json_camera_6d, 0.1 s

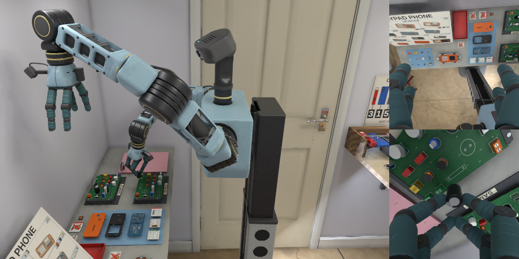R -269 185 1377, -16 84 51, -60 33 -73, 17, tips 18 -16 131, 19 17 131, -19 7 130, -19 -5 130. L -317 -36 770, 1 91 41, 5 -41 91, 112, tips 19 66 131, 19 -66 131, -19 -66 131, -19 66 131. Base. Camera 813, 0 -91 -41
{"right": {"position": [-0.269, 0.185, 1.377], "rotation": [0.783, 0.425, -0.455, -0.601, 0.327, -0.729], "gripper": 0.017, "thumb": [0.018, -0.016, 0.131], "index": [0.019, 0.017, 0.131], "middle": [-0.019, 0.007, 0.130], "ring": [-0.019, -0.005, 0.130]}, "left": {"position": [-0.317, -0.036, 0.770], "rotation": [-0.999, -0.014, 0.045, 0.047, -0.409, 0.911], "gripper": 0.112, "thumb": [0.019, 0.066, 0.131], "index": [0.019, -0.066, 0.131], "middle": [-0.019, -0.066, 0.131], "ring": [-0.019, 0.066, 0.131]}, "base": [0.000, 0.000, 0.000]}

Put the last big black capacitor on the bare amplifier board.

{"right": {"position": [-0.242, 0.230, 1.345], "rotation": [0.784, 0.419, -0.458, -0.600, 0.324, -0.731], "gripper": 0.002, "thumb": [0.018, -0.010, 0.129], "index": [0.019, 0.006, 0.127], "middle": [-0.019, -0.003, 0.126], "ring": [-0.019, 0.005, 0.126]}, "left": {"position": [-0.317, -0.036, 0.769], "rotation": [-0.999, -0.015, 0.045, 0.047, -0.410, 0.911], "gripper": 0.112, "thumb": [0.019, 0.066, 0.131], "index": [0.019, -0.066, 0.131], "middle": [-0.019, -0.066, 0.131], "ring": [-0.019, 0.066, 0.131]}, "base": [0.000, 0.000, 0.000]}
